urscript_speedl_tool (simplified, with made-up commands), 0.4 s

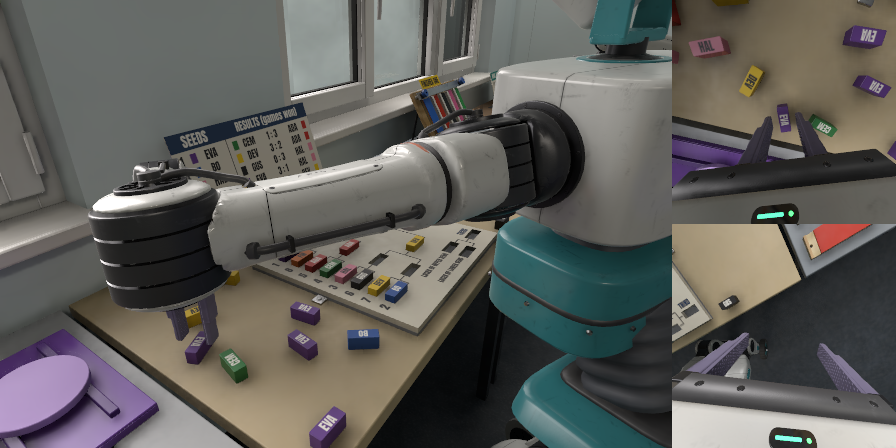R 585 313 991, 0 100 0, 95 0 30, 128. L -245 451 550, 0 100 0, 97 0 -22, 43. Base. Camera 488, -2 43 90, 100 4 0

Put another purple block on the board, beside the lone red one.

right: speedl(in_tool([0.000, 0.000, 0.000, 0.00, 0.00, 0.00]), a=5)
right: rq_move(0)
left: speedl(in_tool([0.000, 0.000, 0.036, -0.01, 0.01, 0.00]), a=5)
left: rq_move(206)
set_base([0.000, 0.000, 0.000])
